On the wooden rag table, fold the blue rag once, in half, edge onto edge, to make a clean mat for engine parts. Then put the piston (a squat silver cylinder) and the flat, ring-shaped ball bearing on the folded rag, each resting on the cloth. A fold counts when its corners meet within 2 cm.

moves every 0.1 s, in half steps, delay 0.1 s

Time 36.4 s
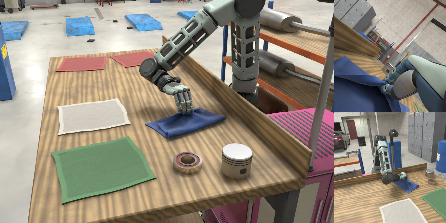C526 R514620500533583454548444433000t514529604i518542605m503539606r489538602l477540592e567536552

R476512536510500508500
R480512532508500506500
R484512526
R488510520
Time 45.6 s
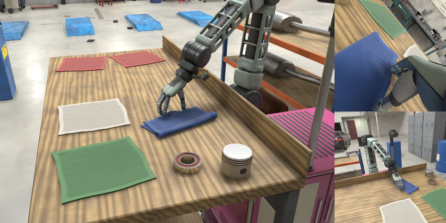C526 R503626513500600500414500448070t513498605i517580607m503580605r489581603l477576591e595533589

R492486492500530500500t500503500i500494499m500495500r500496500l500499500
R492490490500530502500t500503500i500496500m500496500r500496500
R496494492500522502500t500509500i500496500r500498500
R498496496500510500500t501527496i500489500m500494499
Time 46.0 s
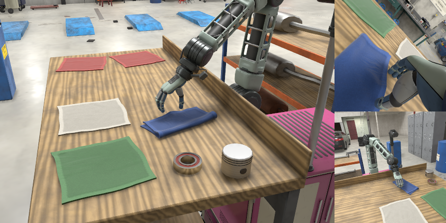C526 R501624511500600500406500467055t513505605i517573605m503573605r489575602l477574591e597533584

Rt500503500i500498500m500498500
Rt500493500i500502500m500501500
hold
hold
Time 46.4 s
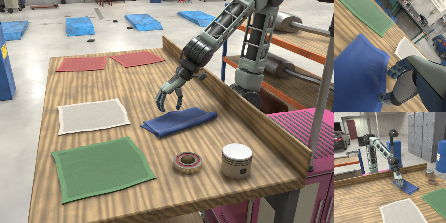C526 R501624510500600500405500469049t513510605i517571606m503572605r489573602l477574591e597533583

R504508500500496500500t500496500i500502500l500501500
R504518498500492500500t500494500i500506500m500505500r500505500l500505499
R502520498500494500500
R502518500500496500500r500504500l500503499
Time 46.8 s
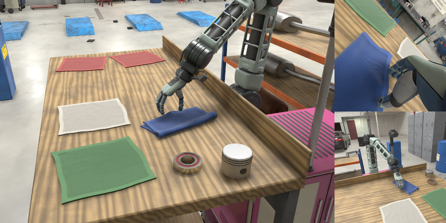C526 R501626510500600500406500466058t513504605i517575606m503575605r489575602l477577591e596533583

R502516500
R500514500
Rt500499500
hold
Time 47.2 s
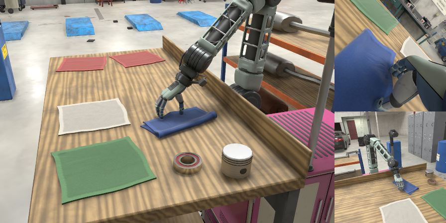C526 R501630510500600500407500464063t513501605i517577606m503577605r489578602l477579590e594532582

hold
R500502498500498500500t500495500i500505500m500505500r500505500l500503499
R498502496500496500500t500486498i500511499m500513500r500510500l499509496
R496502496500496500500t500485497i501512498
R496502496500496500500t500486496i501513496r500507500
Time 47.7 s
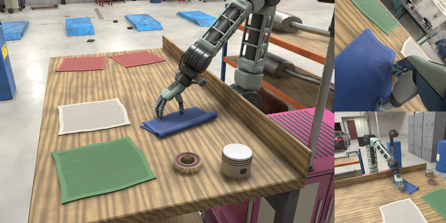C526 R501630510500600500407500463071t512498605i517581606m503582605r489582602l477582589e593532582

R496502496500494500500t500490496i501509496r500504500
R496500496500494500500
R496500496500494500500t500498498i500499500
R496500496t500501500i500496502
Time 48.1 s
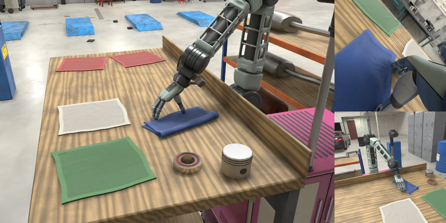C526 R499630509501600500409501459080t513483600i518594601m503590605r489590602l476587586e591532581

R498498498500498502500t501503501
Rt501505502i500497502
Rt502505502i500497501
Rt502505502
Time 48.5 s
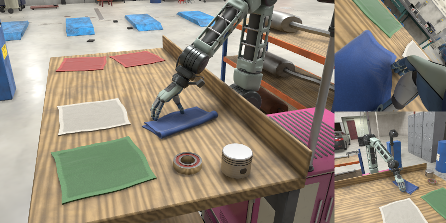C526 R499630508500600500409500458080t513486601i518591604m503590605r489590602l476587586e590532581

Rt501506502
Rt500506501
Rt500506501
hold
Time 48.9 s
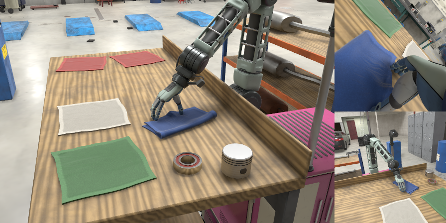C526 R499630508500600500409500458080t514490603i518589604m503590605r489590602l476587586e590532581

Rt501504501
Rt501504501i499498500
Ri499497501
Rt500502500i499496501
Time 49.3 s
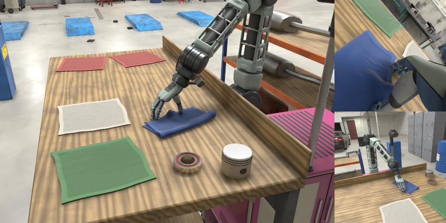C526 R499630508500600500409500458080t515493603i517588604m503590605r489590602l476587586e590532581

R502488500500496500500t500501500i500495502
R502470500500492500500i500495502
R504452496498488500500t499499500i501500500
R506436490498484500500t498497500i501505499
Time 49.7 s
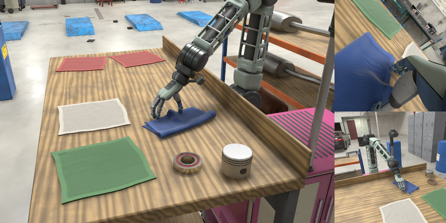C526 R499626508500600500411500454079t515494603i517583606m503590605r489590602l476587586e592532584

R516438472500482500500t498496500
R528448448500480500500i500505499
R536460430500478500500
R540466420500478500500t500499500
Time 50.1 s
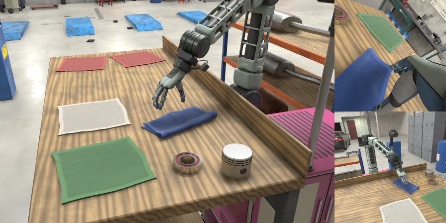C526 R503614500500600500419500442080t513490603i518588604m503590605r489590602l476587586e593532586

R540470420500478500500
R538472428500480500500
R532478440500484500500
R522484460498488500500
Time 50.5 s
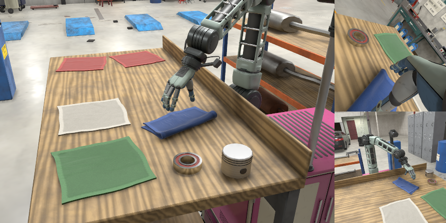C526 R511608485500600500428500431080t513489603i518588605m503590605r489590602l476587586e589532584

R514492476
R506496492500498500500
hold
hold
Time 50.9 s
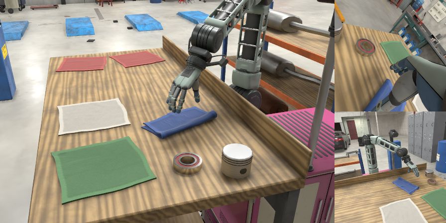C526 R514606479500600500432500427080t513489603i518588605m503590605r489590602l476587586e587532583

hold
hold
R510490488
R520482472
R530480452
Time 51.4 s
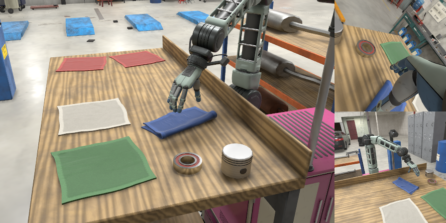C526 R515605476500600500432500427080t513489603i518588605m503590605r489590602l476587586e587532582

R542484436
R550490426
R552496420
R555498416
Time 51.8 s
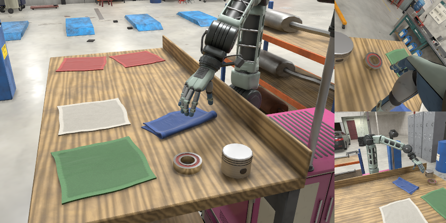C526 R524603463500600500432500427080t513489603i518588605m503590605r489590602l476587586e583532578

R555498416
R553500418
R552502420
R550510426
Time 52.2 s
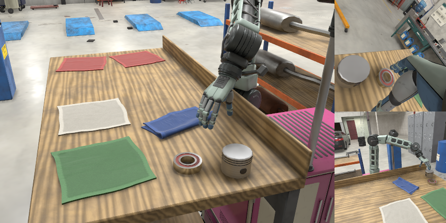C526 R537603442500600500432500427080t513489603i518588605m503590605r489590602l476587586e571533564

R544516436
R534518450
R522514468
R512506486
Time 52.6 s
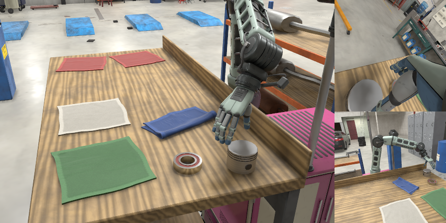C526 R544606431501600500432501427080t513489603i518588605m503590605r489590602l476587586e567535555

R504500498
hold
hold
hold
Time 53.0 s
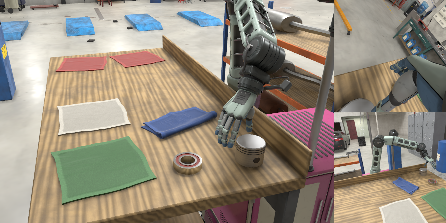C526 R545607430501600500432500427080t513489603i518588605m503590605r489590602l476587586e566536553

hold
R500498502
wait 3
R514498514
R530500528
R544500540
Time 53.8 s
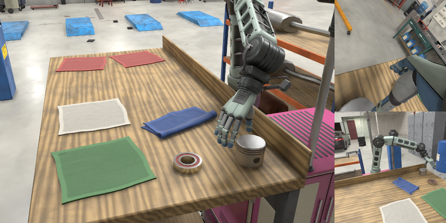C526 R546607432501600500432501427080t513489603i518588605m503590605r489590602l476587586e568535556

R550502546
R546500542
R534498530
R518498516
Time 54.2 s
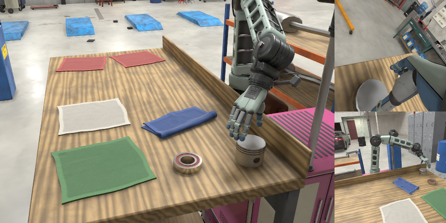C526 R555608440500600500432500427080t513489603i518588605m503590605r489590602l476587586e574533562

hold
hold
R502498500
hold
hold
